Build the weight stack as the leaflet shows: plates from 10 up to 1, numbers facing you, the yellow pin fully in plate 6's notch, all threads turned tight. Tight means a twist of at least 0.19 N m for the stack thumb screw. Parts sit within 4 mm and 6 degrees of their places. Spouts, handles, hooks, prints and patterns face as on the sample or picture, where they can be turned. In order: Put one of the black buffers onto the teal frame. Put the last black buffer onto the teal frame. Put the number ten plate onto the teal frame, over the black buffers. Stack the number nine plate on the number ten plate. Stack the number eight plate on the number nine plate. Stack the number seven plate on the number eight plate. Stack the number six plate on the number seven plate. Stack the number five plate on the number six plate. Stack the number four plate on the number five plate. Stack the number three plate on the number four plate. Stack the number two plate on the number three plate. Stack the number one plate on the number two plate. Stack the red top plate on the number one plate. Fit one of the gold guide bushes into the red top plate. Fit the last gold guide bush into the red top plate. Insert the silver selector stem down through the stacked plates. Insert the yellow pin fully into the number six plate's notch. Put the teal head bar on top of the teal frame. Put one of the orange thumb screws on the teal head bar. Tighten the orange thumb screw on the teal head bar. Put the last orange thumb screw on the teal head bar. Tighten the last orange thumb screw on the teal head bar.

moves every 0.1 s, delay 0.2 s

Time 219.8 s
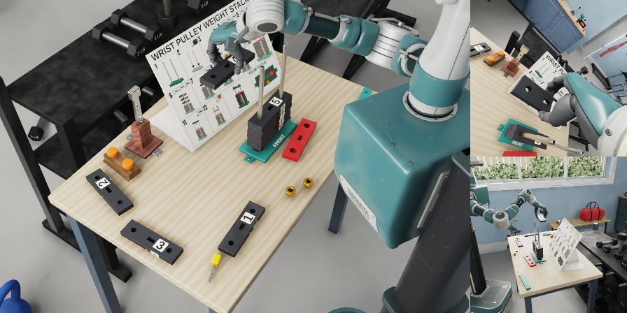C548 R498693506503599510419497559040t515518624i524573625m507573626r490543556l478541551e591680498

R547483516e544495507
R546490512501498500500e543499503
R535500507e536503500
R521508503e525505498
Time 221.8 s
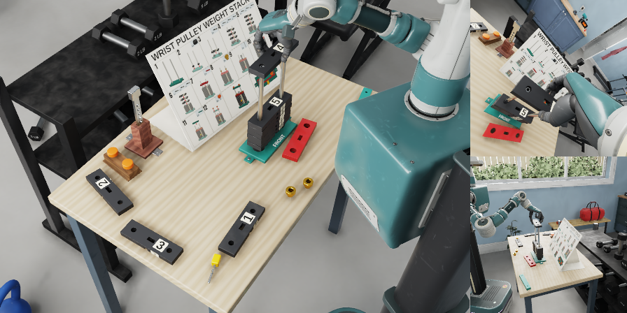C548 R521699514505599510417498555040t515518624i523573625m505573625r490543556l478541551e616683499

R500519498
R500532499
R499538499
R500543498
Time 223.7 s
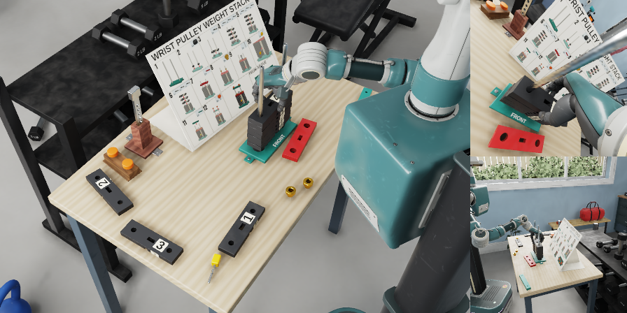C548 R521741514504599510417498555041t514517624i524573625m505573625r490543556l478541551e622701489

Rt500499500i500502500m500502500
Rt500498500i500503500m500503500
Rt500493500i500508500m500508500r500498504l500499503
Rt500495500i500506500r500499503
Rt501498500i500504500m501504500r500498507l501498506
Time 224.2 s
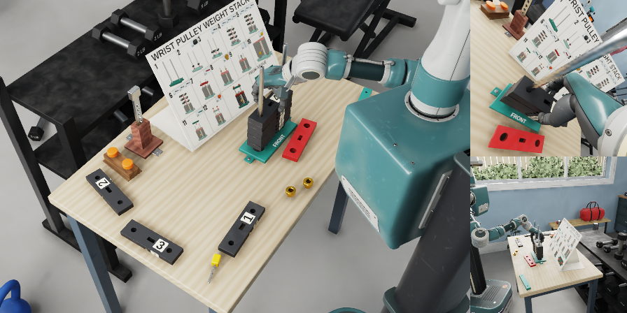C548 R521741514504599510417498555048t514514625i523577625m505577626r490543556l478541551e622701489

Rr500500504l500499504
Rr500500504l500500502
Rt500501500r500500502l500500502
Rr500500502
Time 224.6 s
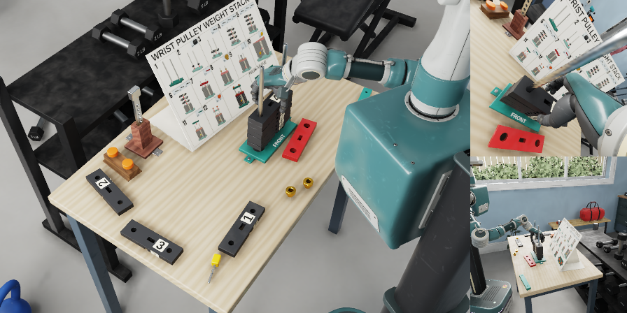C548 R521741514505599510417498555057t515510625i524582625m506582626r490541563l478540557e622701489

hold
Rr500499501l501500501
Rr500499501l501500501
R499493499
R499482499l500500501
R499469499
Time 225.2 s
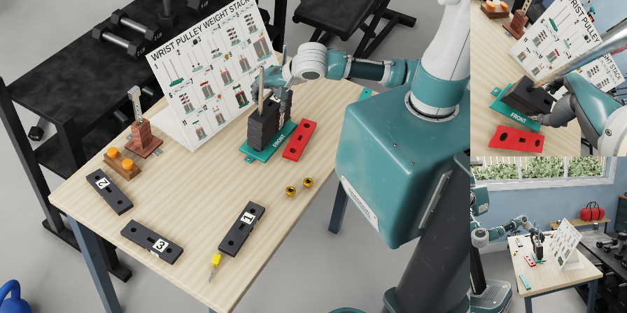C548 R521740514505599510417498555056t515511625i524582625m506582626r490540565l479539559e622701489

R500460498
R500454498
R499450499
R499449499e493476513
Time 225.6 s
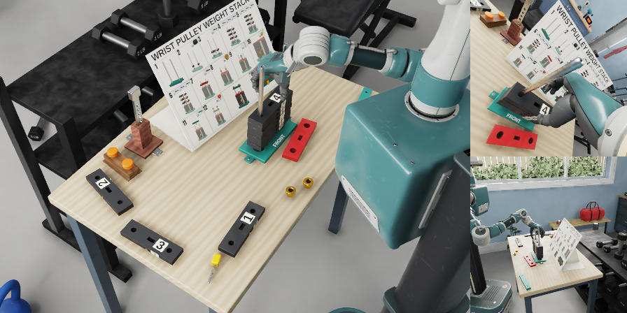C548 R521725514504599510417498555056t515511625i524582625m506582626r490540566l478539560e621695493

R499449499e492475513
R500450501e492475512
R500450503
R500455506
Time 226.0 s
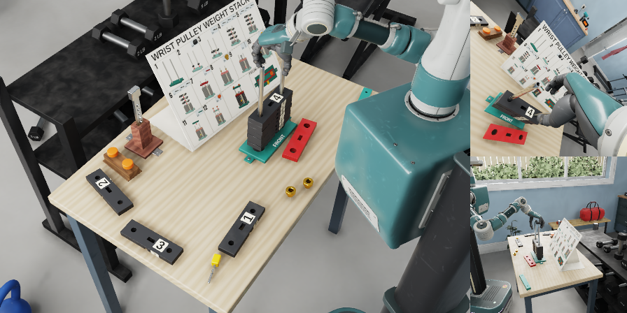C548 R521704515504599511417498555056t515511625i523582625m506582626r490540566l478539560e618685498

R500464507
R501477505
R501489502
R500497499
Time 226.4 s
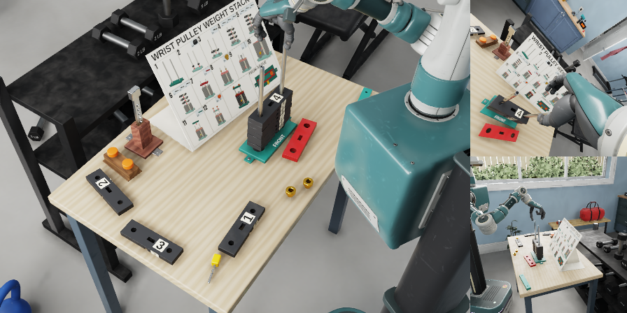C548 R522688517505599510416498555056t515511625i523582625m506582626r490540566l478539560e614678501

hold
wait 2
B499500501
B493505511
B482511529
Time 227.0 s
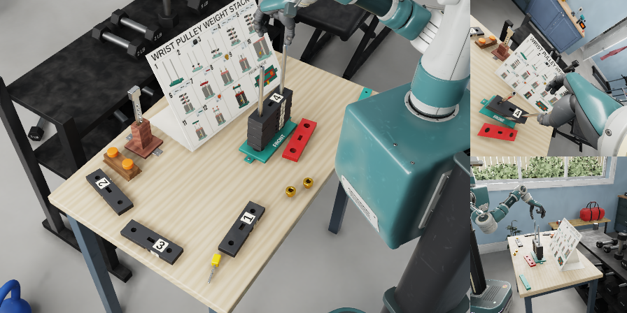C548 R522688518505599510417498555056t515511625i523582625m506582626r490540566l478539560e614677501

B471517546
B466520552
B470518544
B482511526
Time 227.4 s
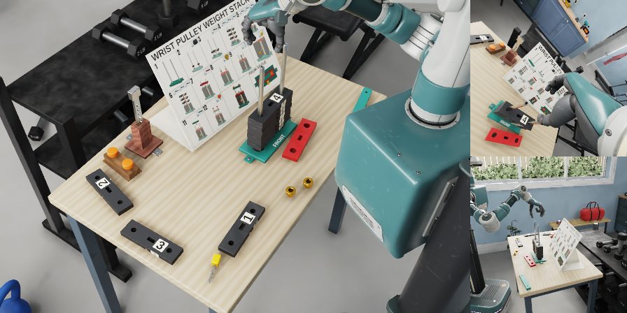C548 R509688502504599511412498547056t515511625i523582625m506582626r490540566l478539560e600677493

B494505512
B498510515
B494521531
B488534550
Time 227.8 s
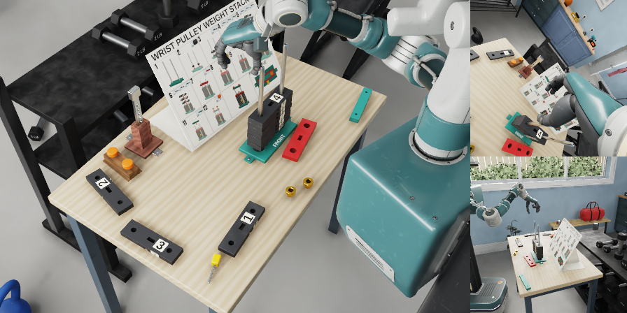C548 R500688488503599511409498540056t515511625i523582625m506582626r490540566l478539560e593677487

B483544563
B481549569
B481549569
B482544564
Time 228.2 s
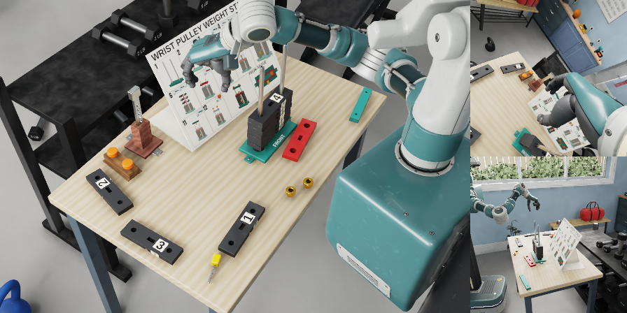C548 R474688462501599511404498526056t515511625i523582625m506582626r490540566l478539560e562677472

B485537554
B489527540
B494515523
hold
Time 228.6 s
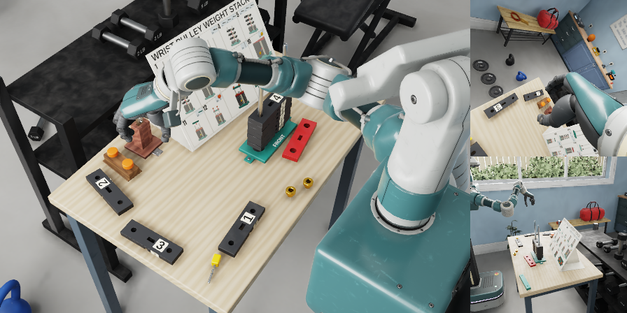C548 R450688425499599512400498509056t515511625i523582625m506582626r490540566l478539560e538677454

hold
hold
hold
hold
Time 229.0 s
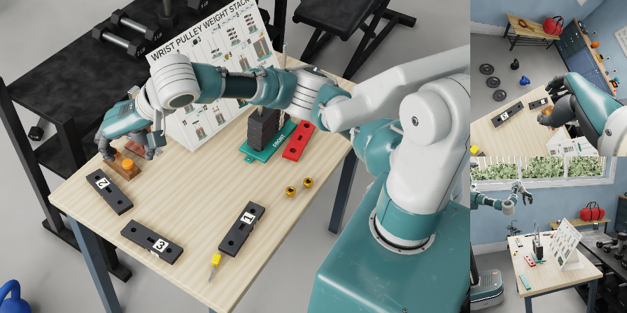C548 R448688421499599511400498506056t515511625i523582625m506582626r490540566l478539560e536677453

hold
hold
hold
hold
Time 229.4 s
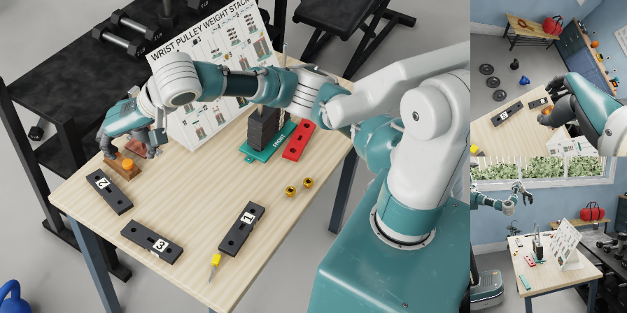C548 R447688421499599511400498506056t515511625i523582625m506582626r490540566l478539560e536677452

R500502498500506500500
R500504498500512500500
R500507497500516500500
R500508498500518500500
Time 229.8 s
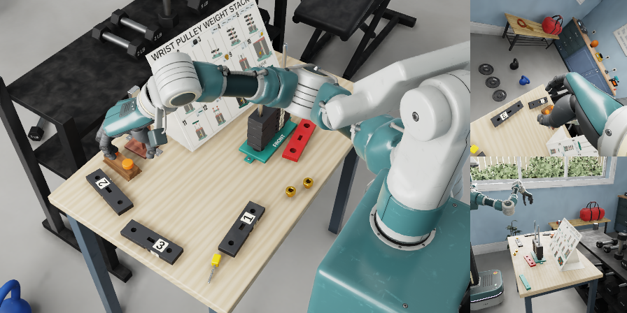C548 R448689421499599511401498512056t515511625i523582625m506582626r490540566l478539560e535678452

R501508498500520500500
R501507499500520500500
R500507498500520500500
R500508498500520500500
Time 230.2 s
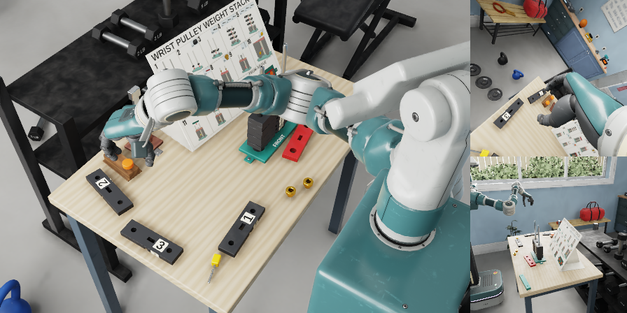C548 R448692421503599510409498541056t515511625i523582625m506582626r490540566l478539560e531679449

R500509498501519500500
R500509499501519500500e489501492
R500508499500520500500e490493496
R501508498500520500500e491486499
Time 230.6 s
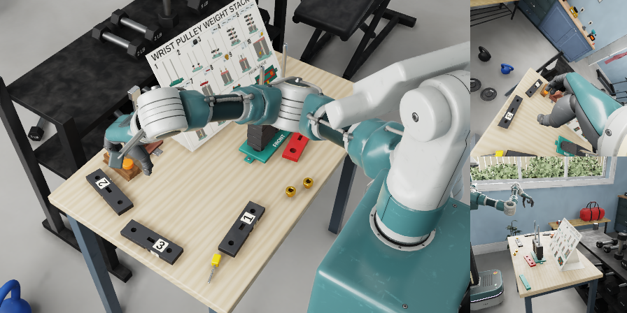C548 R448696421505599509422498562056t515511625i523582625m506582626r490540566l478539560e526681445

R501510498500519500500e491484499
R500511498500519500500e491483499
R500512499500520500500e490486497
R500514500500520501500e490488496
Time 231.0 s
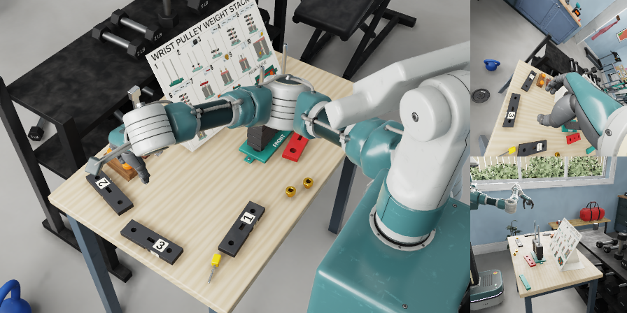C548 R448700421507600507443498582056t515511625i523582625m506582626r490540566l478539560e522675445

R500517500500520501500e491488496
R500519500500519500500e490486495
R500521499500519500500e489489493
R500524500500520500500e490496492
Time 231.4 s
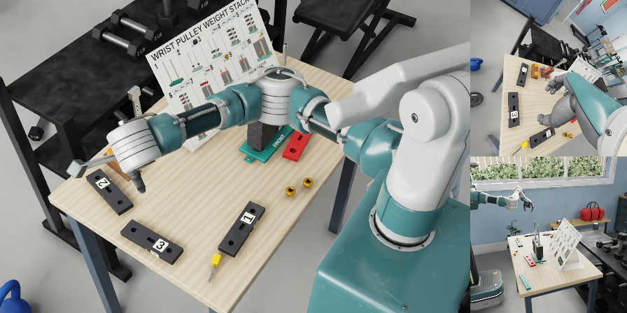C548 R448706421508600505469498595056t515511625i523582625m506582626r490540566l478539560e518669443

R500528500500520500500e489500490
R500531501500520500500e488500489
R499534501501519500500e488501488
R499536502501519501500e489502488
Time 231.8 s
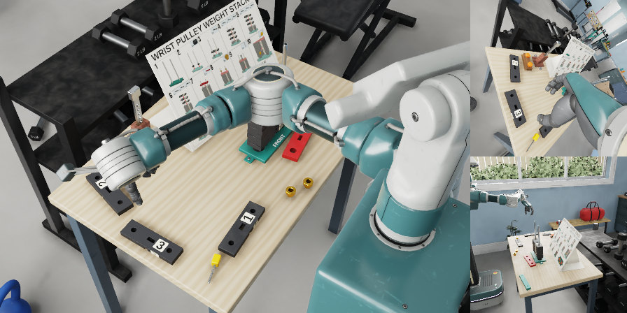C548 R448718422509600502498498600056t515511625i523582625m506582626r490540566l478539560e514668439

R499540502500519501500e488504486
R499543503500520500500e488514482
R499547503500520500500e489524479
R500549503500519500500e491528477
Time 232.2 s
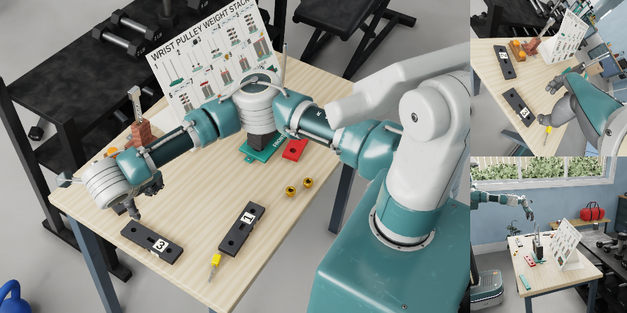C548 R447734423509600500526498597056t515511625i523582625m506582626r490540566l478539560e509671433

R500542503501516501500
R500532502501513501500
R500518500
R501506499500502500500
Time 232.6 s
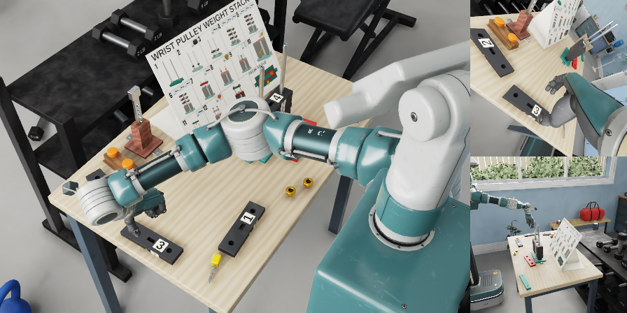C548 R446754425508600498552498586056t515511625i523582625m506582626r490540566l478539560e506681424

hold
hold
R500499499
hold
R500501499
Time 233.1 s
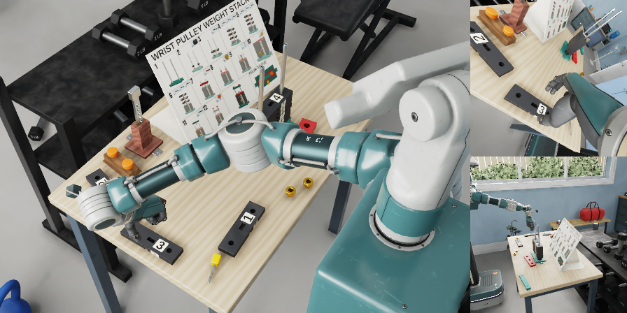C548 R446756425508600498553498585056t515511625i523582625m506582626r490540566l478539560e505682423

R501513499
R501525500
R501529500
R500525499
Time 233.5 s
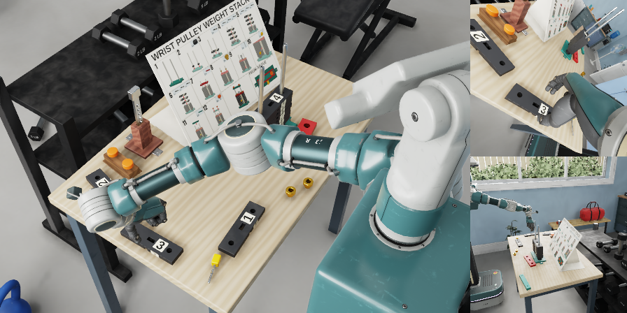C548 R446761425508600497553498585056t515511625i523582625m506582626r490540566l478539560e505685421

R501521499
R501517499
R501509499
hold
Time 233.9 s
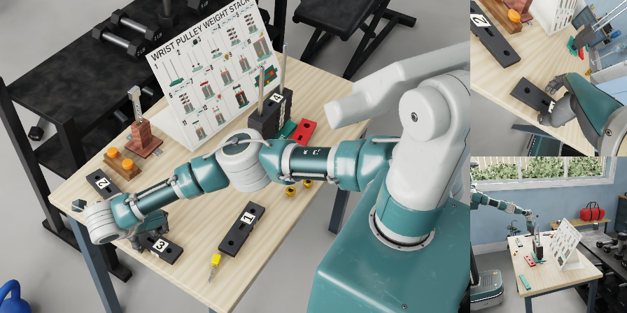C548 R446771426508600497553498585056t515511625i523582625m506582626r490540566l478539560e505690415

hold
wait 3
R500500499t500505500i500495500m500494500
hold
Rt500505500i500495500m500494500
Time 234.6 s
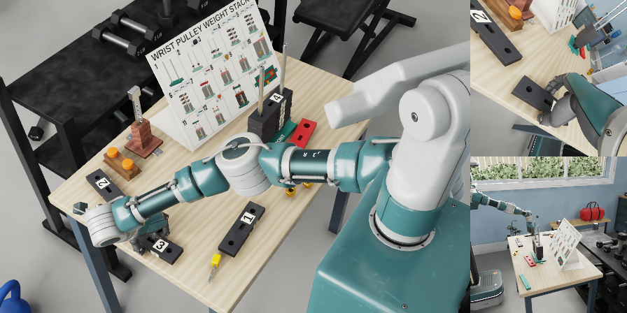C548 R446771425508600498553498585056t515511625i523582625m506582626r490540566l478539560e504690415

Rt500504500i500495500m500494500
Rt500504500i500495500m500499500
Rt500504500i501500500m500500499
Rt500501500i500502500
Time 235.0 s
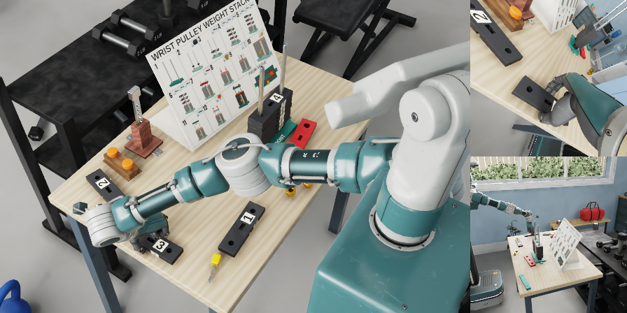C548 R446771426508600498553498585045t515516625i524576626m506576626r490540566l478539560e504690415

Rt501512498i499493499m500492498r500500499l500500499
Rt502524494i498486497m499485496r500500497l501500497
Rt503534490i498481496m499481494
R501499499r500500497l501501497
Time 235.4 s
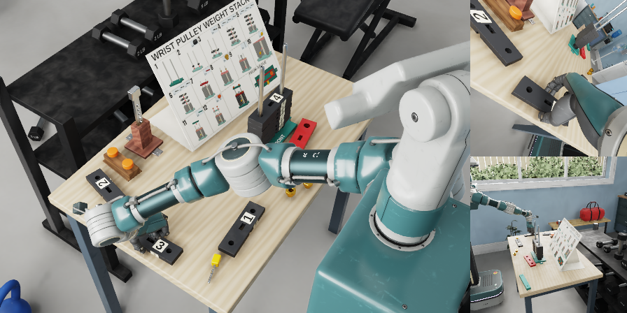C548 R446771425508600497553498585041t515518624i523574625m506574625r490540564l479539558e504690414

Rt503534489i499482496m500482494r500500497l501500498
Rl500500498
Rr500500497l500500498
hold
R501494499r500501497l500501498
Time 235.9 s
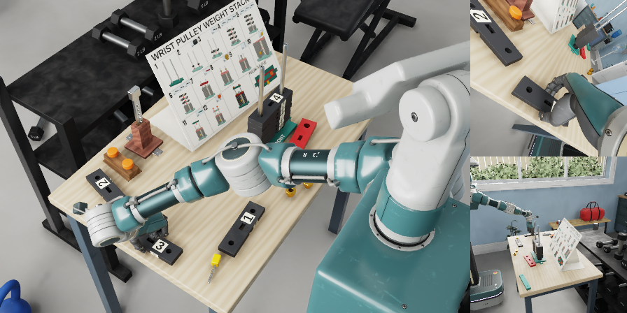C548 R446771425508600497553498585040t515519624i524573625m507573625r490540560l479540555e504690415

R501485499
R500474499
R500463499r500501499l500501498
R503457505500498500500
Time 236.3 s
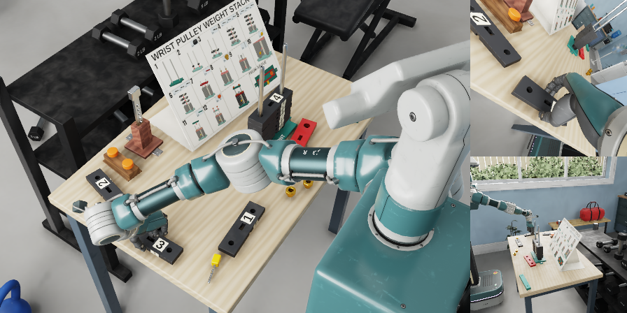C548 R446767425508600497553498585040t515519624i524573625m507574625r490541557l478541553e505689418

R509458516500493500500
R514463527500488500500r499501499
R519468534500485499500
R520471537500484499500
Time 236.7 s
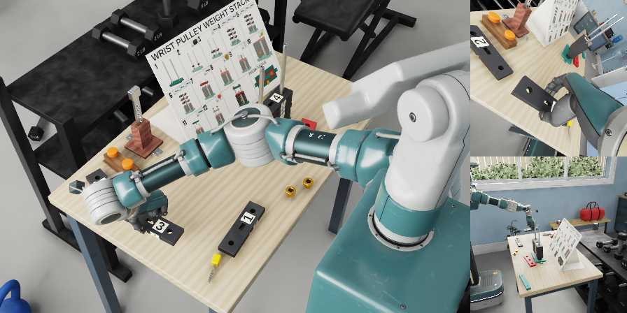C548 R449751432508600498545498589040t515519624i524573625m507574625r490542557l478542551e511681431

R519473536500484500500
R516476531500486500500
R513480524500489500500
R508487514500493499500
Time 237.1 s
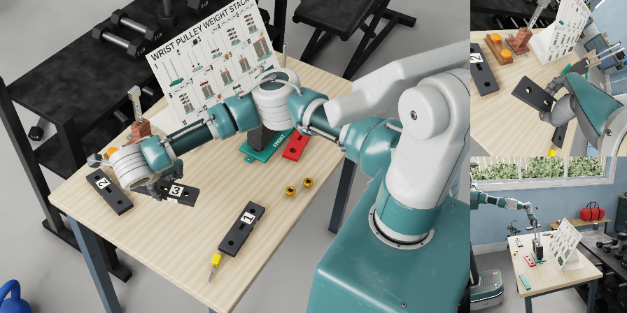C548 R457741447508600500524498597040t515519624i524573625m507574625r490542556l478542551e524673446

R503493505
R501497500500499500500
hold
hold
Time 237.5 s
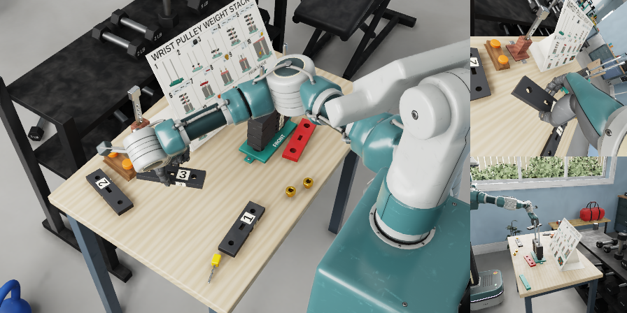C548 R459738451509600500517498598040t515519624i524573625m507574625r490542556l478542551e528671450

R500497498 B496500500
B484499500
B467499499
B453499499
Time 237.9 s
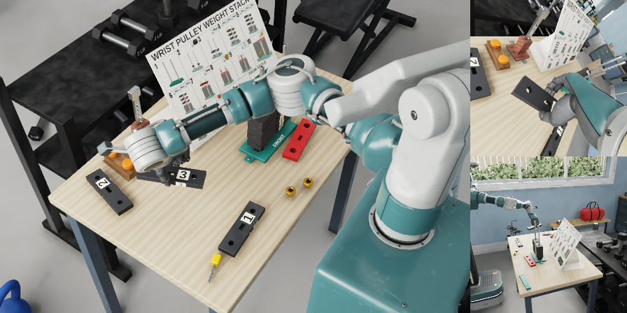C548 R460739450509600500517498598040t515519624i524573625m507574625r490542556l478542551e530671449

B448499499
B452499499
B465499499
B482500500
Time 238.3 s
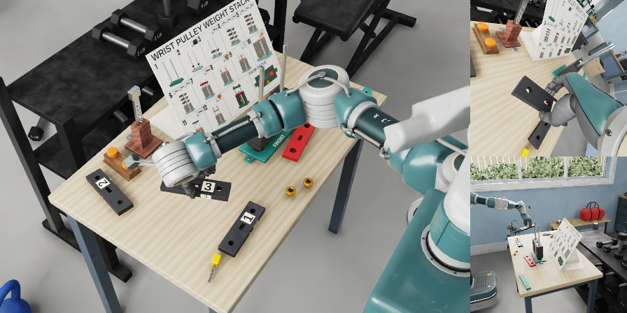C548 R479737439508600501518498598040t515519624i524573625m507574625r490542556l478542551e548671438

hold
hold
hold
hold
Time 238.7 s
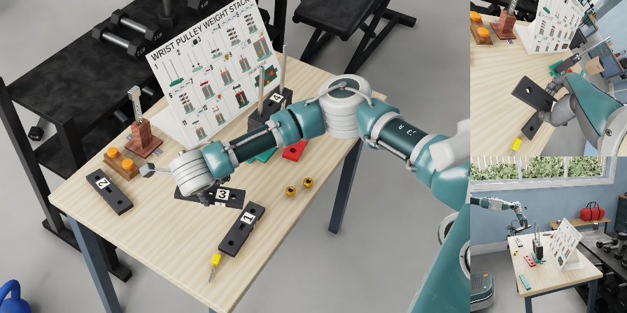C548 R482739437509600500518498598040t515519624i524573625m507574625r490542556l478542551e551671435

hold
hold
hold
hold
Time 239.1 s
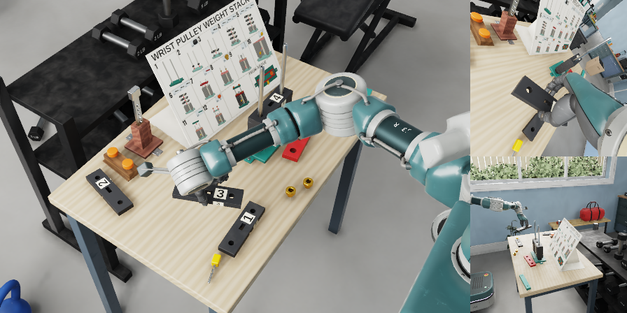C548 R482738437508600500518498598040t515519624i524573625m507574625r490542556l478542551e551671435

hold
hold
R506490506500496500500
R513481516500491500500
R520472526500487500500
